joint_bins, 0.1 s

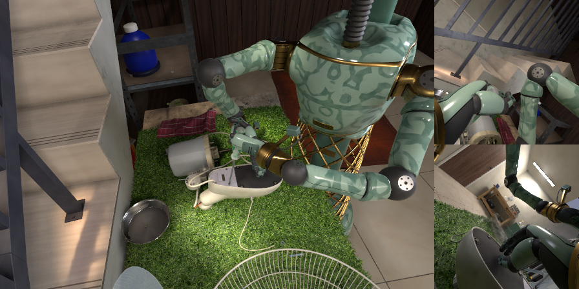R joints 103 18 -12 131 -71 82 -36, 286 -111 99, 37 35 -86, 37 79 48, 5, tips 12 32 103, 18 50 105, 4 50 105. L joints 57 10 112 85 -47 -37 9, 305 -163 293, -74 -67 -6, -67 74 -11, 0, tips 30 -57 88, 16 -31 53, 5 -32 51. Torso joints 472. Camera 730 144 740, -52 -48 -71, -60 79 -10

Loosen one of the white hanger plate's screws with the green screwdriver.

128 128 128 128 128 128 128 86 129 129 128 128 128 128 128 128 128 139 134 103 146 119 178 148 0 128 128 128 128 128 128 128 128 128 128
